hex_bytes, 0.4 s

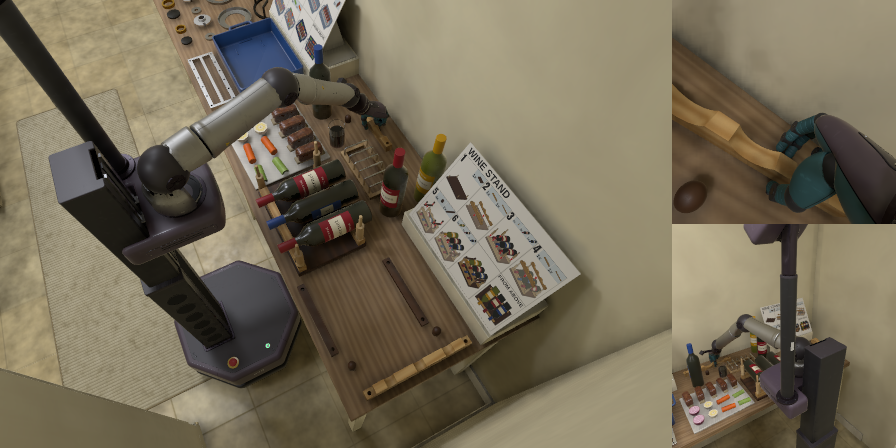R 115 1234 1108, 0 100 0, 90 0 45, 38, tips 15 21 125, 23 74 125, 6 73 126, -10 40 66, -21 39 59. Base. Camera 1255, -2 87 49, 100 2 0

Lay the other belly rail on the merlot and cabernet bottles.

8087FF7FF800800800A288018248058007E48008007D9800800800800800800800800800800
